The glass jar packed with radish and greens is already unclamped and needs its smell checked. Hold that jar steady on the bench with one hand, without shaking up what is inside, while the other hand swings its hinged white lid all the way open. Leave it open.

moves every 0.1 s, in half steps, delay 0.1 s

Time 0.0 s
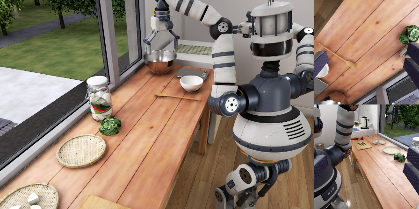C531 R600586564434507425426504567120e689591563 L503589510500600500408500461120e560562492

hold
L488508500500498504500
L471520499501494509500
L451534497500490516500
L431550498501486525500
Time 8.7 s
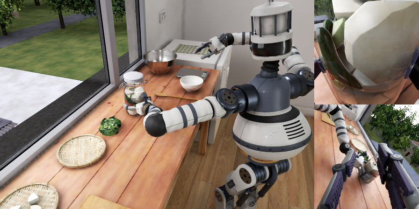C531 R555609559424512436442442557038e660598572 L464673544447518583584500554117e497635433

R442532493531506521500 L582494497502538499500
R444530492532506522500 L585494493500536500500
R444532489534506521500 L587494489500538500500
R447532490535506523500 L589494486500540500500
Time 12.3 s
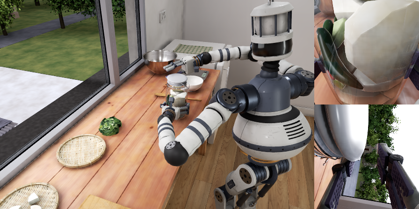C531 R512629545411516457488401488038e630613568 L522673534531518593595500469117e513651414

R515458479539496533500
R518458475546494538500
R520462471549494538500
R522466470550496540500
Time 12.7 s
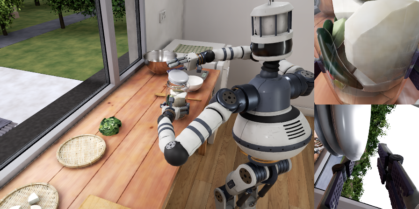C531 R515620541410508458510408462038e634615570 L522673534531518593595500469117e513651414

R522472470549496538500
R523474472551496537500
R524478469551498537500
R525482468551498537500
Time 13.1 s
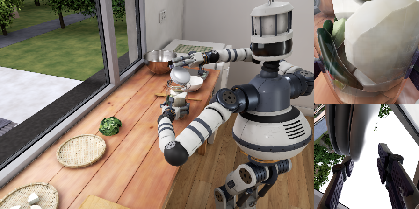C531 R519614535410499457533434432038e637619572 L522673534531518593595500469117e513651414

R525484468552498539500
R525486468552498539500
R529488466549498538500
R532490464547498539500
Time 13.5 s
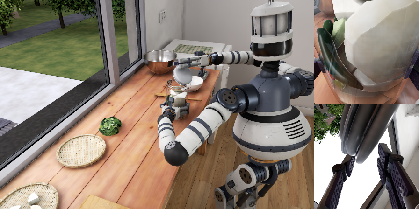C531 R524611530411493455545469416038e640624574 L522673534531518593595500469117e513651414

R536492459547498542500
R540496457548498544500
R543500455547496542500
R545504454547494542505
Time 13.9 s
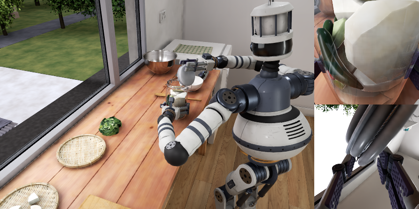C531 R532609521415483450547520414038e642633574 L522673534531518593595500469117e513651414

R548512457548494541500
R549518461549494538521
R548522464553492533500e513550490
R545524470555492530540
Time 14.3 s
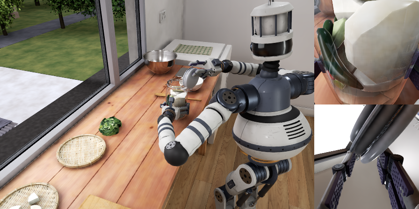C531 R542611512423479440538561430038e644644573 L522673534531518593595500469117e513651414

R540524473558492526529
R537526475559492520522
R531526474560490515500
R526530473559490509509
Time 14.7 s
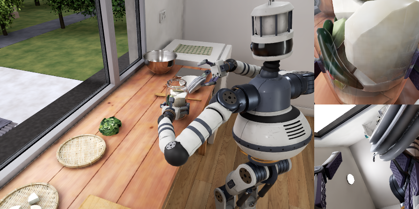C531 R550616506429492430526590464091e648646574 L522673534530518594595500469117e513651414

R518538475555494502500
R513546476549496496500e496432509
R507556481544498495500e495442503
R504566488541500494500e494450501
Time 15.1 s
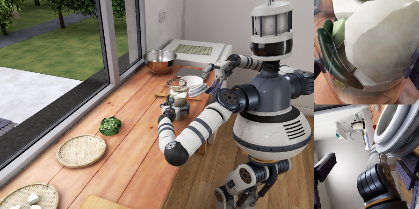C531 R555624500432519429524597503100e648633576 L522673534530518594595500469117e513651414

R498568497534502494500e495460499
R495570503527504495500e493478497
R492564510523502500500e495494499
R489560516519500505500
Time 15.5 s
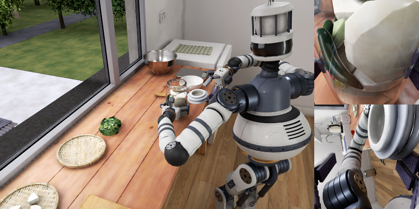C531 R554638499432538437527593527100e647626576 L522673534530518594595500469117e513651414

R484556524517496508500
R482552525516492511500
R482544525516490511500
R482538525517490513500
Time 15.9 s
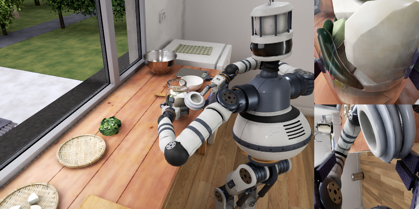C531 R551650503432542440520590539100e646630576 L522673534530518594595500469117e513651414

R484528524516492514500
R486522520514494512500
R490514515512494509500
R492510510509494506500
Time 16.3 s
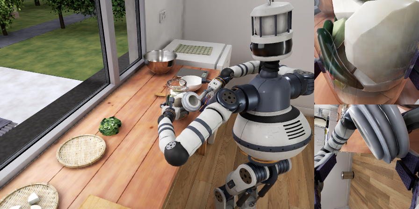C531 R548656508432542440510587549100e646636575 L522673534530518594595500469117e513651414

hold
R499502503
hold
hold
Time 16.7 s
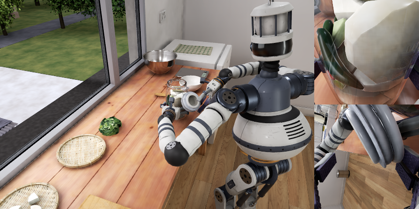C531 R547658510432542440505584554100e646638575 L522673534530518594595500469117e513651414

hold
hold
R497502499
hold
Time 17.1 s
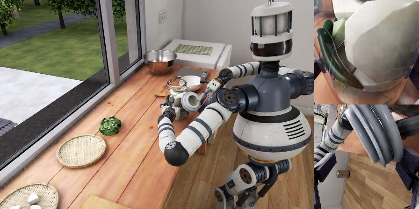C531 R547658510432542440505584553100e646638575 L522673534530518594595500469117e513651414

hold
hold
R513494511
R527486526e535504507
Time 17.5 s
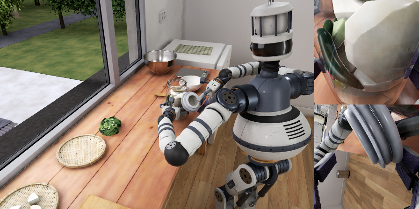C531 R547658510432542440505584553100e646638575 L522673534530518594595500469117e513651414

R543476540e555504509
R552470548e565502510
R554460551e566496509
R549452545e558490507
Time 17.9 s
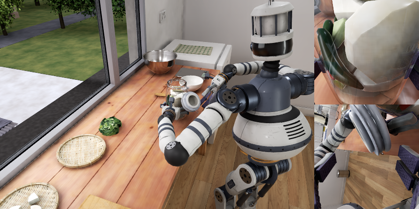C531 R555654517432542440505584554100e656638577 L522673534530518594595500469117e513651414

R540436534e543478505 L492498502500496500500
R530426526e528470504 L483494506500492500500
R520434518e514472503 L467494511500486500500
R511450510e505478501 L456494513500482500500
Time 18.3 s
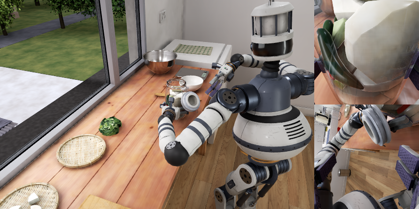C531 R564642525432542440506584553100e666633578 L521673534528518594596500472117e513651414

R505474504 L447494516500478500500
L439494518500472500500
L428494520500468500500
L421496520500464500500
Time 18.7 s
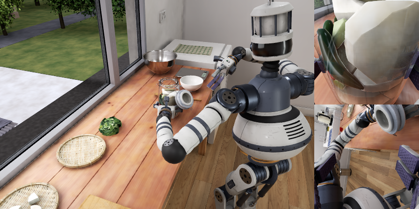C531 R566635526432543440506584554100e667630578 L512673537515518597599500484117e511649416

L417496518500462500500
L419496517500462500500
L419496514500462500500
L421496513500462500500e466462540
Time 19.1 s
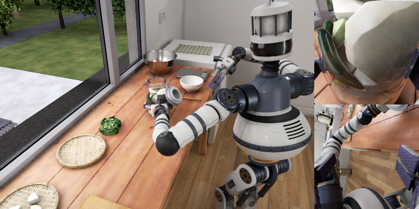C531 R565635526432542440505584554100e667630578 L493673542486518597599500514117e505644421

L424496509500464500500e468462543
L424496509500462500500e468464547
L424496506500462500500e471466553
L428496504500464500500e472460559
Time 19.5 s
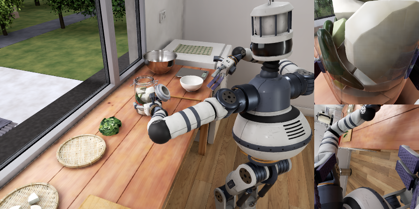C531 R565635527432542440505584554100e667630578 L477673545459518589591500542117e498637430

L428496501500462500500e476456564
L430496500500462500500e477456570
L433498498500464500500
L431498495500462500500
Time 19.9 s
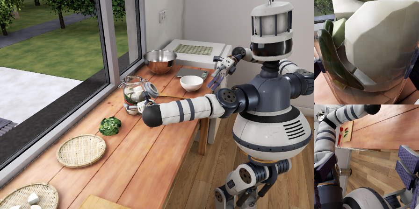C531 R565635527432542440505584553100e667630578 L462672545436518575576500565117e493628444

L434498491500462500500
L435498490500462500500
L436498487500462500500
L437498485500464500500
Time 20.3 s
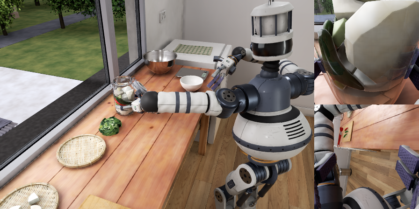C531 R565635527432542440505584553100e667630578 L447672544418518554555500584117e491622459

L439498481500464500500
L443498479500462500500
L444498478500462500500
L443498476498464501500
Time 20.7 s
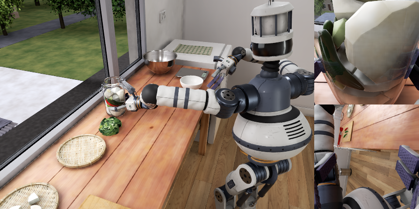C531 R565635527432542440505584554100e667630578 L436672542407518533533500594117e492621471

L449498475498468501500
L457498475498470501500
L466498479498476501500
L472498482498480501500
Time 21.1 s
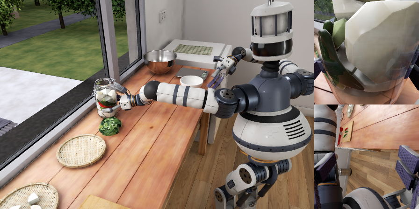C531 R565635527432542440505584554100e667630578 L425673537402518507508500600117e493622481

L479498485498486501500
L486498488498490501500
L491500494
L495504496
